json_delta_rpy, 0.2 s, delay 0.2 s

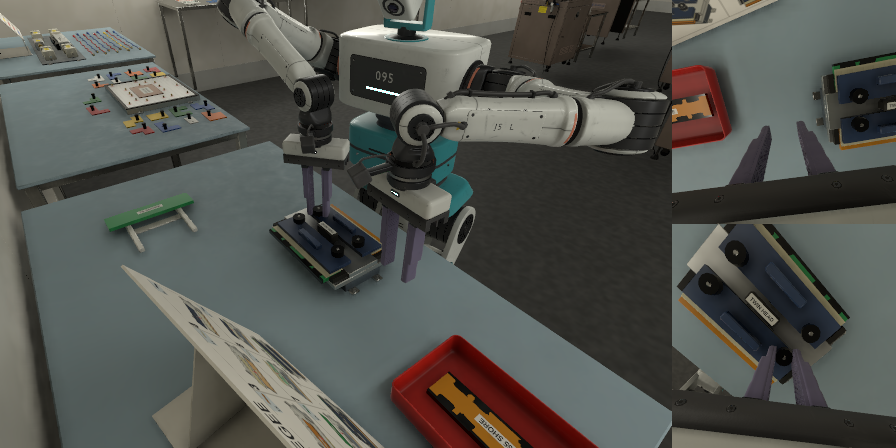R 382 3 916, 0 0 -100, 43 -91 0, 24. L 469 265 958, 0 0 -100, -25 -97 0, 41. Base. Camera 915 506 1404, -62 -52 -59, -65 76 0

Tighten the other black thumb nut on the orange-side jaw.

{"right": {"position": {"x": -0.1, "y": 0.1, "z": 0.0}, "rotation": {"roll": -0.3, "pitch": -0.3, "yaw": -0.5}, "grip": 0.00}}
